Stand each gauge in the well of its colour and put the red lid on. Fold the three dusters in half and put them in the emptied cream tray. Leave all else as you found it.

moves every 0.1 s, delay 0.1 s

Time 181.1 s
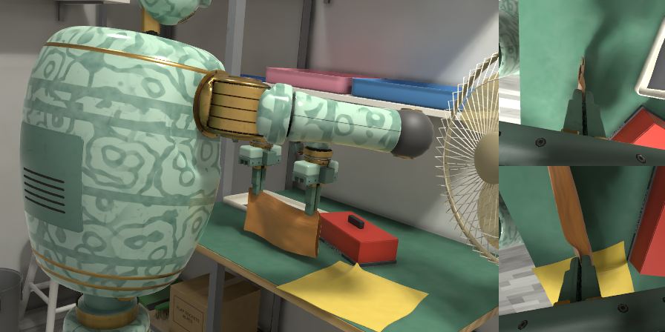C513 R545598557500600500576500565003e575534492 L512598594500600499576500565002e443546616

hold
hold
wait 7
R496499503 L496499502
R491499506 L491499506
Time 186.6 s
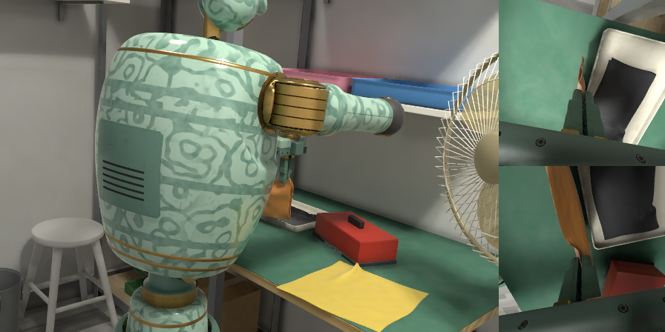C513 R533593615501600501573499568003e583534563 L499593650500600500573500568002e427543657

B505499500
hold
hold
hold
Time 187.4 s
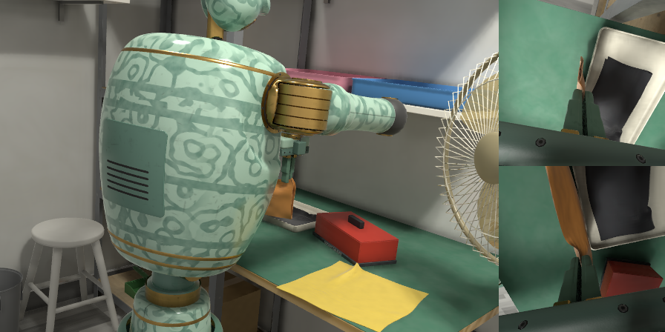C513 R534594616501600501573499568003e584534564 L500593651500600500573500568002e428543658

hold
hold
hold
hold
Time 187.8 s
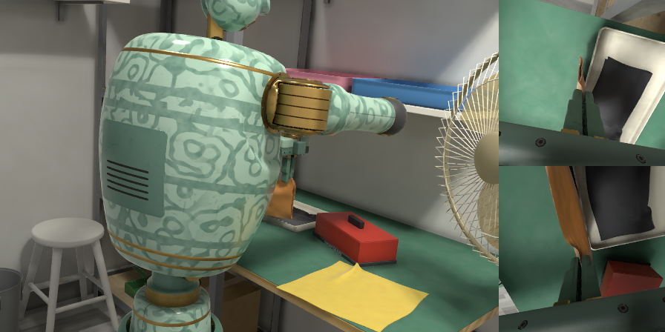C513 R534594616501600501573499568003e584534564 L500593651500600500573500568002e428543658

hold
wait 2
R501501501 L501501501
R503503502 L503503502
R504506503 L505506504
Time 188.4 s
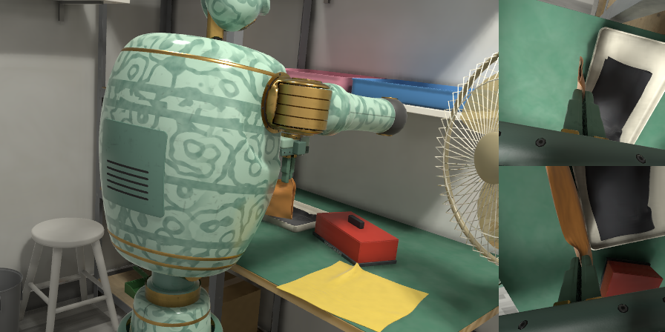C513 R535594616501600501573499568003e584535564 L500594652500600500573500568002e429543658

R506508505 L506508505
R508510507 L508510506
R509511508 L509510507
R509511508500501500500 L510510508
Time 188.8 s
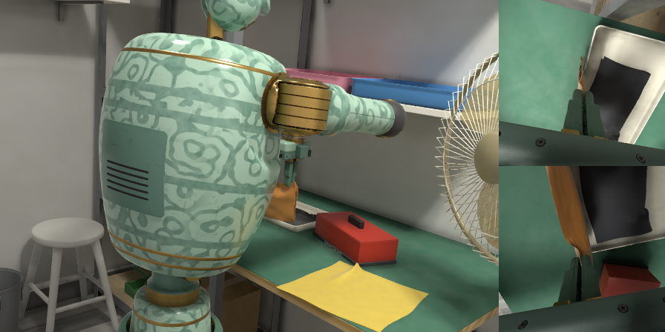C513 R538598619501600500573499568003e583537564 L503598654500600500573501568002e431546657

R509510508 L510511508
R509510508 L510510509
R510510508 L511509509
R511510509 L511509509
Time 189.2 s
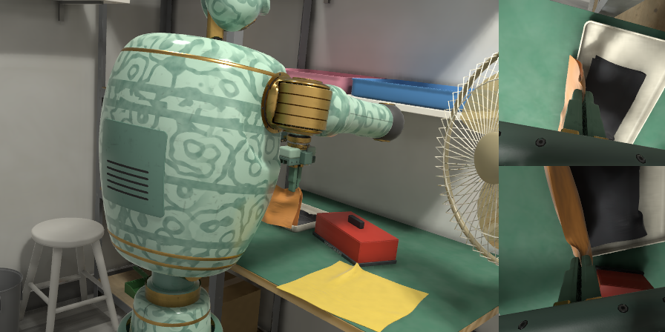C513 R542603623501600500574499567003e582539564 L507602658499600500573501568002e436549657

R511509509501500500500 L511509508
R510508509 L511508509
R511508510 L511508509
R511508510 L511508510
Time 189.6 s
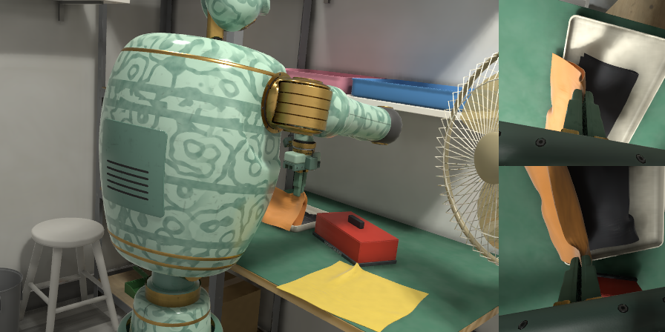C513 R546607627500600501574499567003e581541565 L512606662499600499573501568002e441551655

R511507510 L512508510
R511507510 L512507509
R511507509 L511507509
R511508509 L511508509
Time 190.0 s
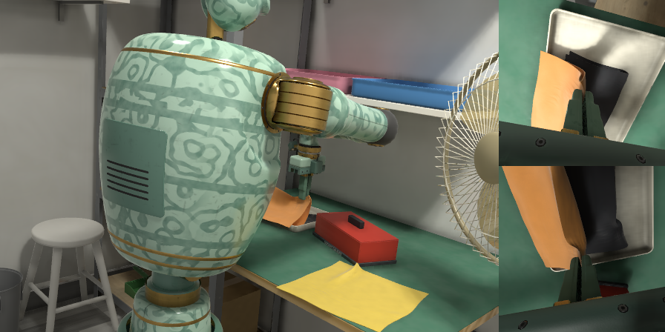C513 R551610631501600500574499567003e579542567 L517610667499600499573501568002e447553654

R511508509 L511509509
R510510509 L511509509
R509510508 L510510508
R509511508 L510511508
